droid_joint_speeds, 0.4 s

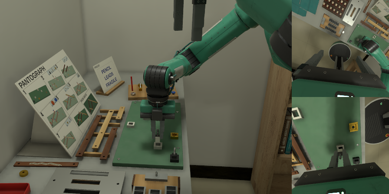R joints 37 30 -57 106 -133 101 -14, 501 -136 846, -1 -1 -100, -95 30 1, 15. L joints 91 26 -65 108 100 -114 85, 493 74 1237, 0 0 -100, 0 -100 0, 110. Torso joints 718. Base. Camera 723 698 1361, -20 -90 -40, -98 21 0

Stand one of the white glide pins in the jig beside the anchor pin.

[-0.01, 0.00, -0.01, 0.00, -0.01, -0.02, 0.00, 1.00, 0.00, 0.00, 0.00, 0.00, 0.00, 0.00, 0.00, 0.00, 0.000, 0.000, 0.000, 0.000]
